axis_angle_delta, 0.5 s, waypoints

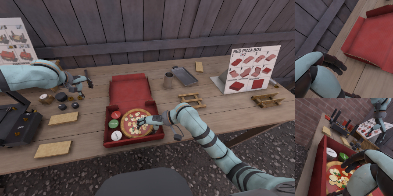R 343 -39 57, -7 36 -93, 40 87 31, 55, tips 13 6 104, 18 73 105, 3 73 106. L 544 229 145, 0 0 -100, -93 37 0, 54, tips 13 -6 104, 18 -73 105, 3 -72 105. Base. Head -8 44. Camera 134 -11 553, 63 -10 -77, -14 -99 2

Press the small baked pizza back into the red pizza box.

right position: 0.5 0.2 -3.0; rotation: -0.97 -0.18 -0.15 0.2; gripper: 5.5; thumb: 0.0 0.1 0.0; index: 0.0 0.0 0.0; middle: 0.0 0.0 0.0
left position: 0.0 0.0 0.0; gripper: 5.5; thumb: 0.0 0.0 0.0; index: 0.0 0.0 0.0; middle: 0.0 0.0 0.0
base: 0.0 0.0 0.0
